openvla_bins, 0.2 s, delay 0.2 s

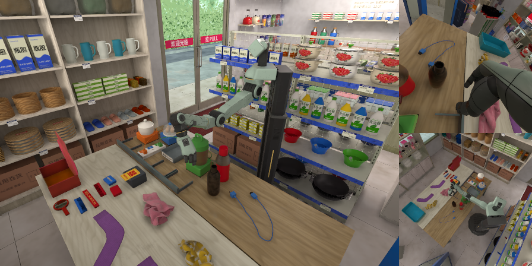R -49 159 1297, 5 73 68, 38 62 -69, 29, tips 19 22 149, 20 90 150, 8 52 89, -13 49 80. Base. Camera 1043, -1 -87 -49

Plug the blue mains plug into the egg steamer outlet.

158 148 114 129 100 118 65 128 128 128 128 128 128 128 128 128 128 128 128 128 128 128
